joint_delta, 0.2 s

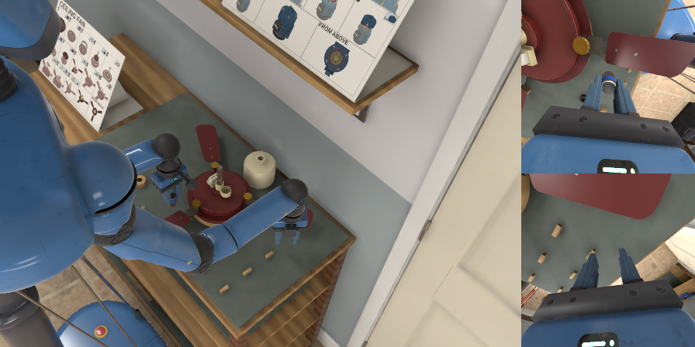R joints 3 24 71 0 -94 125, 580 -240 887, 0 0 -100, 79 -62 1, 38. L joints -24 0 108 0 -108 113, 400 75 918, 1 0 -100, -100 1 -1, 25. Torso joints 775. Base. Camera -131 -797 2284, 45 44 -78, 75 -66 6

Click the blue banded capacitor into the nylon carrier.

R500501499500501500500 L442549475504474560475 B500500500
